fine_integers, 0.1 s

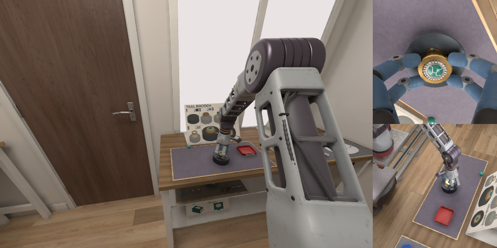R 881 -127 853, 0 0 -100, -80 61 0, 35, tips 18 -26 130, 18 25 131, -18 25 130, -18 -25 130. Camera 328 175 1332, 89 -15 -43, -16 -99 0
88082,-12737,85261,13948,-28128,0,3536,1825,-2594,13026,1842,2542,13061,-1842,2487,13013,-1842,-2454,13032

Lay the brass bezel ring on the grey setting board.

88062,-12866,85395,16568,-26666,3,2071,1824,-2135,12815,1842,1452,12584,-1842,1455,12588,-1842,-1397,12576
